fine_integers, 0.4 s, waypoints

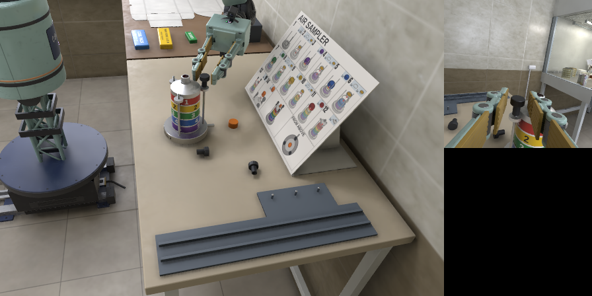R 607 -574 178, -50 -86 -12, -87 50 0, 38. Base. Camera 430 -1360 632, 22 72 -66, 97 -23 7
60699,-57363,17790,8762,-15155,7762,3825,0,0,0

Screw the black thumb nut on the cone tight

60519,-57720,18462,11175,-19449,5785,3823,-6,-7,-2
